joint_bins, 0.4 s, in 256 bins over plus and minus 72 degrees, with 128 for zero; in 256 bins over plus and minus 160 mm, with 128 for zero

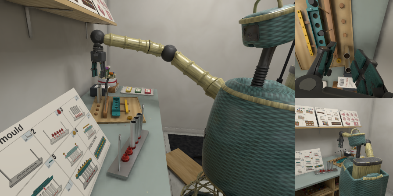R joints 118 24 72 63 116 96 -59, 908 -136 231, 0 1 -100, 99 11 0, 46. Torso joints 407. Base. Camera 282 745 474, 28 -89 -35, -94 -33 8

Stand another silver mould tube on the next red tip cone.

123 130 126 125 125 124 123 104 128 128 128 128
